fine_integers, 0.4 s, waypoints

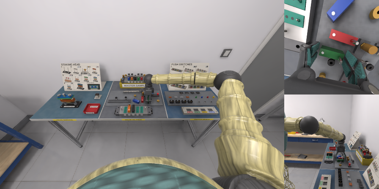R 771 -181 30, 1 -1 -100, 99 -16 1, 79. Head -10 42. Camera 133 -15 684, 73 -13 -67, -17 -99 0
77118,-18123,2958,23869,20244,50,7872,-1695,7331

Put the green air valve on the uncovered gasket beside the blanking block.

77078,-18053,2838,23865,20246,73,6269,-1688,7330
